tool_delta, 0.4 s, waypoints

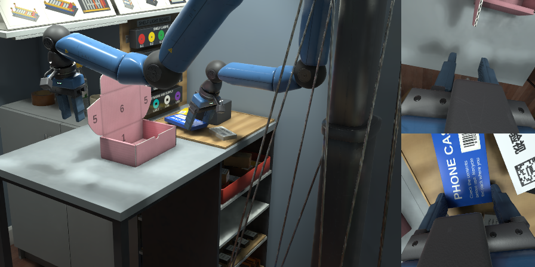R -2 590 1774, -28 91 29, 73 1 68, 77. L -355 456 1426, 9 99 13, 87 -2 -50, 41. Base. Camera 627, 1 33 94, 100 -2 0

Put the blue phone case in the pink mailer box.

R478475407514500468498 L500501500 B500500500
